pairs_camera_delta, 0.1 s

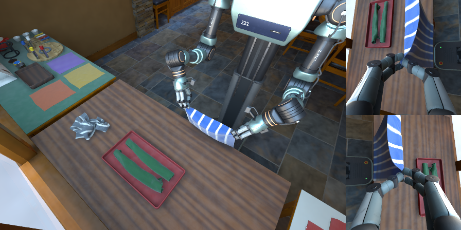R 70 -47 861, 25 91 34, -60 42 -68, 0, tips 0 -8 144, 12 6 145, -12 9 146. L 277 80 761, -55 41 73, 59 -42 69, 0, tips 0 4 142, 12 -6 144, -12 -6 145. Base. Camera 1724, 0 -62 -78

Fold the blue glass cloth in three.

R: position x=-10 y=+18 z=+2 rotation rx=+0.6 ry=-0.8 rz=+1.3 grip=+1 thumb thumb_x=+0 thumb_y=+18 thumb_z=-10 index index_x=+0 index_y=-13 index_z=-6 middle middle_x=+0 middle_y=-15 middle_z=-7 | L: position x=-10 y=+18 z=+2 rotation rx=-1.2 ry=+0.4 rz=-0.9 thumb thumb_x=+0 thumb_y=-13 thumb_z=-7 index index_x=+0 index_y=+11 index_z=-5 middle middle_x=+0 middle_y=+12 middle_z=-5 | base forward=+0 left=+0 turn_left=+0.0
